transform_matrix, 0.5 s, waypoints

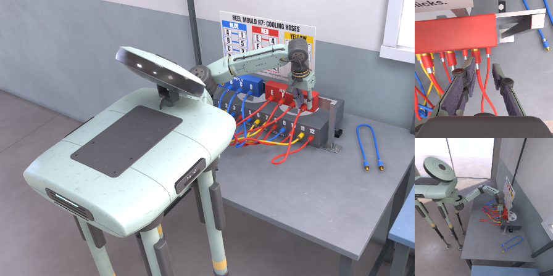R 733 -131 232, 19 -2 -98, -10 -99 0, 30. Base. Camera -615 -770 1210, 61 52 -60, 58 -81 -11
matrix: 0.976 -0.102 0.192 0.733 -0.100 -0.995 -0.023 -0.131 0.194 0.003 -0.981 0.232; gripper: 0.030
base: 0.000 0.000 0.000

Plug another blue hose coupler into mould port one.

matrix: 0.680 -0.721 0.136 0.661 -0.707 -0.693 -0.141 -0.217 0.196 -0.001 -0.981 0.226
